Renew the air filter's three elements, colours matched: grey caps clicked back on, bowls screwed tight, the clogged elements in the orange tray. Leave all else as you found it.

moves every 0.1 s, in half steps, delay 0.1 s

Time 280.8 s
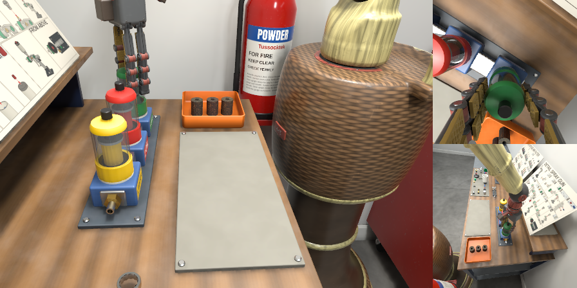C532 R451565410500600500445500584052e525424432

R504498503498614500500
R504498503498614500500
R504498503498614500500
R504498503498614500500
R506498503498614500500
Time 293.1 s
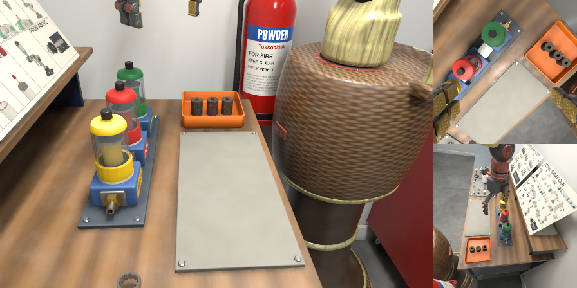C532 R472532400500600500565500576132e555409436

done
